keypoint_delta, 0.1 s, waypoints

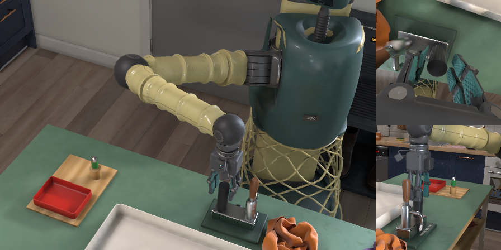R 153 1328 1235, 1 100 0, -91 1 42, 48. Camera 2323, 2 66 75, 100 -4 0

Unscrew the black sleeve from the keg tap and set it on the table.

R501500501470500466528500529
